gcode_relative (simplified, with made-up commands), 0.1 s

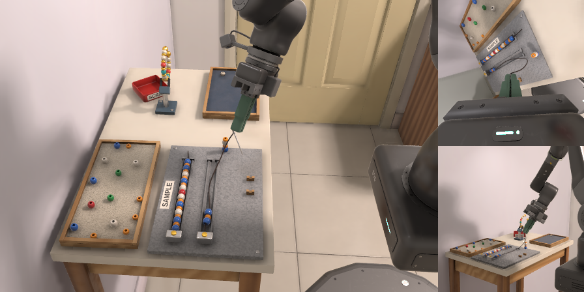R 454 -96 108, 31 42 -85, -36 -78 -52, 1. Base. Camera 443 575 637, 6 -75 -66, -100 -7 0

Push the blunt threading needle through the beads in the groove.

G91 G1 X0.7 Y-4.3 Z0.2 A-2.6 B-3.5 C4.1 S0.0
